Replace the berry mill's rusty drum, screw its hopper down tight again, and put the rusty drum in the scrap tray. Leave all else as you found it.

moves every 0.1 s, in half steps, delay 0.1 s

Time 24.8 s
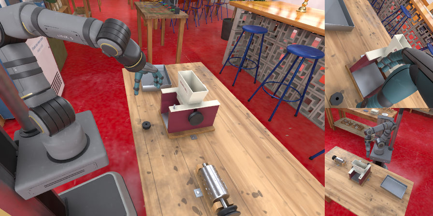C540 R491580370497600502579502562072t513497605i518581605m503581605e398537365

R617448536496540496500e577478486
R636478541499538499500e600474464
R643494542500536497500
R633506541501532499500
R622508537503528497500
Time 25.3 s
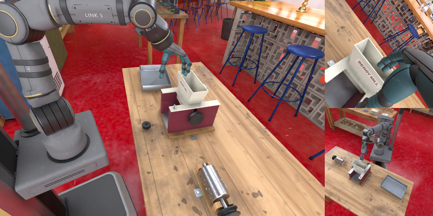C540 R515571377498600498592503538072t512497605i518581605m503581605e413533362

R595526529503520494500e612508388
R566548521505514493500
R536572513
R515582508
R506566503
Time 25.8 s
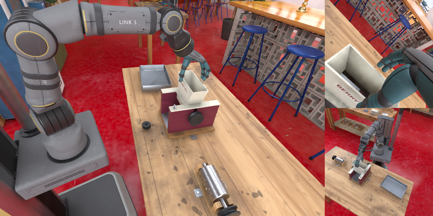C540 R530579382500600500596500526072t513497605i518581605m503581605e433533344

R501540501
hold
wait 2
Ri500498500
Rt500504500i500494500m500495500
Ri500494500
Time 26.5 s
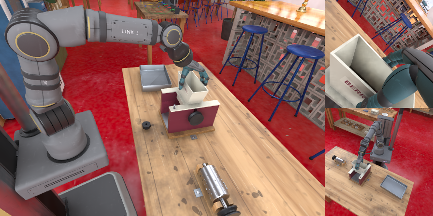C540 R531586382500600500596500526071t513497605i518581605m503581605e433534344

Rt500504500i500494500m500495500
Rt500504500i500494500m500495500
Rt500504500i500494500m500495500
Ri500494500m500495500
Rt500504500i500499500m500495500
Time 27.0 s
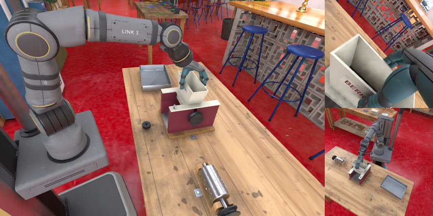C540 R531586382500600500596500526058t513503605i518572605m503574605e433534344

Rt500499500m500495500
Rt500503500i500497500m500499500
Rt500511500i500491500m500497499
Rt501521499i500486499m500495499
Rt501522498i500486499m500494499
R500488500t501522498i500485498m500493499
R501470501499500501500
R500440497
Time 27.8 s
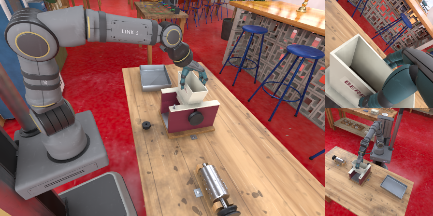C540 R531586382500600500596500526053t513505605i518570605m503571605e433534344

R499412493
R486404470
R469416436
R453446405
R444472386
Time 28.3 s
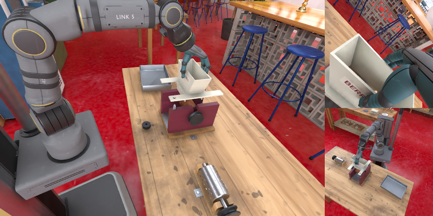C540 R529571378500600500596501526053t513505605i518570605m503571605e430533346

R441490380
R438494377
R437498373
R437500373
R441524383e481504518
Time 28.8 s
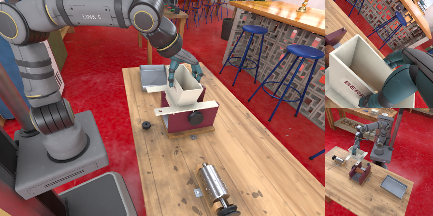C540 R517568355500600500596500527053t513505605i518570605m503571605e417532360

R450554399
R465590429
R482616460
R494632484
R499638496
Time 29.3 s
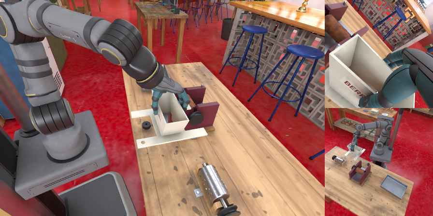C540 R507580336500600500596500527053t512505605i518570605m503571605e414533362

R500630500
R500614500
R500590500
R500568500
R500544500t502521498i499485498
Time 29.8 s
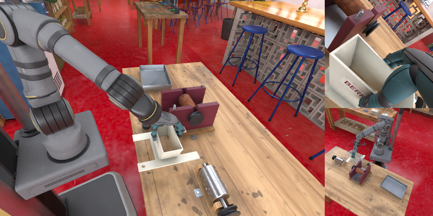C540 R507605336500600500596500526053t512505605i518570605m503571605e416532357

hold
hold
R500500500
hold
hold
R501502501t501515499i499489499m500495499
